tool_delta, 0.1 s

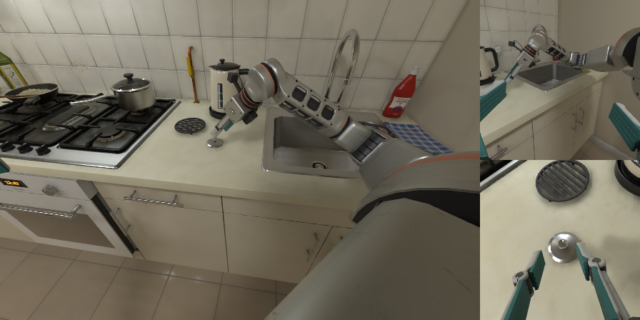R -67 350 601, -51 77 39, 61 1 79, 50. L -285 187 140, 83 7 55, 53 18 -83, 144. Camera 1330, 0 63 78, 100 0 0

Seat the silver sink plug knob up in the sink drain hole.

R500500510498498500500 L500500500
